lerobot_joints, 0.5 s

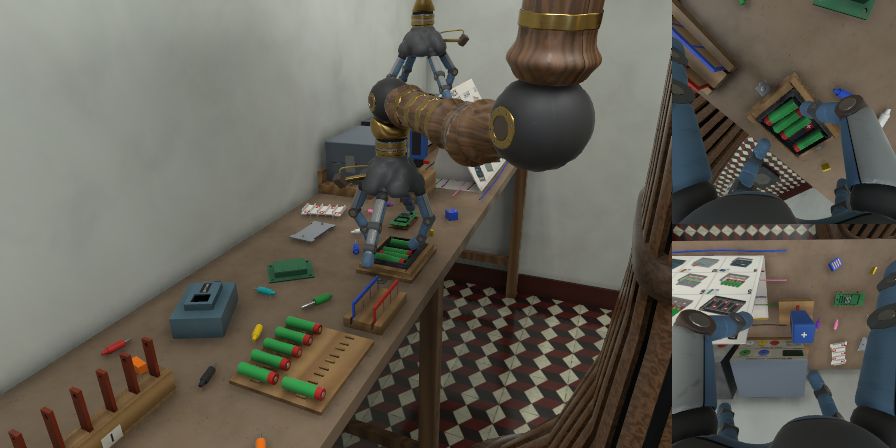R joints 91 63 -103 105 60 -85 -26, 517 -543 281, 0 0 -100, 71 71 0, 121, tips 0 -70 179, 146 0 158, 0 70 179, -146 0 158. L joints -29 0 -15 92 0 -91 -131, 414 -75 70, 1 0 -100, 100 9 1, 69, tips 0 44 179, 146 0 158, 0 -44 179, -146 0 158. Torso joints 634. Base. Camera 34 820 513, 46 -80 -39, -88 -47 -5
{"right_j1.pos": 90.9, "right_j2.pos": 63.1, "right_j3.pos": -103.5, "right_j4.pos": 105.1, "right_j5.pos": 60.3, "right_j6.pos": -85.2, "right_j7.pos": -26.2, "right_grip.pos": 62, "right_thumb_x.pos": 0.0, "right_thumb_y.pos": -70.4, "right_thumb_z.pos": 178.7, "right_index_x.pos": 146.1, "right_index_y.pos": 0.0, "right_index_z.pos": 157.5, "right_middle_x.pos": 0.0, "right_middle_y.pos": 70.1, "right_middle_z.pos": 178.9, "right_ring_x.pos": -146.1, "right_ring_y.pos": 0.0, "right_ring_z.pos": 157.5, "left_j1.pos": -29.0, "left_j2.pos": -0.2, "left_j3.pos": -14.5, "left_j4.pos": 91.8, "left_j5.pos": -0.3, "left_j6.pos": -91.2, "left_j7.pos": -131.2, "left_grip.pos": 35, "left_thumb_x.pos": 0.0, "left_thumb_y.pos": 44.4, "left_thumb_z.pos": 178.9, "left_index_x.pos": 145.5, "left_index_y.pos": 0.0, "left_index_z.pos": 157.7, "left_middle_x.pos": -0.2, "left_middle_y.pos": -44.4, "left_middle_z.pos": 178.8, "left_ring_x.pos": -145.6, "left_ring_y.pos": 0.0, "left_ring_z.pos": 157.8, "t1.pos": 633.9, "forward.pos": 0.0, "left.pos": 0.0, "turn_left.pos": 0.0}

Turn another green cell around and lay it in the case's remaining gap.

{"right_j1.pos": 90.8, "right_j2.pos": 63.1, "right_j3.pos": -103.5, "right_j4.pos": 104.9, "right_j5.pos": 60.3, "right_j6.pos": -85.2, "right_j7.pos": -26.3, "right_grip.pos": 62, "right_thumb_x.pos": 0.0, "right_thumb_y.pos": -70.1, "right_thumb_z.pos": 178.7, "right_index_x.pos": 146.1, "right_index_y.pos": 0.0, "right_index_z.pos": 157.6, "right_middle_x.pos": 0.0, "right_middle_y.pos": 70.6, "right_middle_z.pos": 178.9, "right_ring_x.pos": -146.1, "right_ring_y.pos": 0.0, "right_ring_z.pos": 157.6, "left_j1.pos": -21.0, "left_j2.pos": -10.3, "left_j3.pos": -9.1, "left_j4.pos": 104.4, "left_j5.pos": -1.5, "left_j6.pos": -94.1, "left_j7.pos": -101.3, "left_grip.pos": 35, "left_thumb_x.pos": 0.0, "left_thumb_y.pos": 43.7, "left_thumb_z.pos": 178.8, "left_index_x.pos": 145.2, "left_index_y.pos": 0.0, "left_index_z.pos": 157.9, "left_middle_x.pos": -0.2, "left_middle_y.pos": -44.1, "left_middle_z.pos": 178.7, "left_ring_x.pos": -145.8, "left_ring_y.pos": 0.0, "left_ring_z.pos": 157.5, "t1.pos": 633.9, "forward.pos": 0.1, "left.pos": -0.1, "turn_left.pos": 0.0}
